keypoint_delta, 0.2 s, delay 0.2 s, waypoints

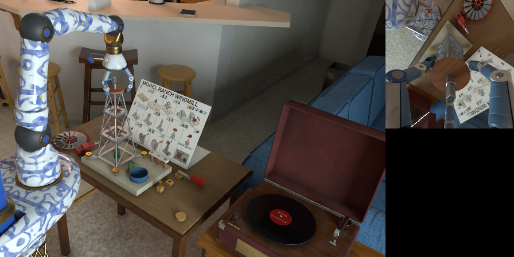R -260 635 1356, 0 100 0, 44 0 90, 84, tips 0 -50 147, 44 25 147, -43 25 147. Base. Camera 1009, 4 51 86, 100 -8 0

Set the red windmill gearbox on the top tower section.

R500460500498500496502500504t500500500i500500500m499500500 B500500500
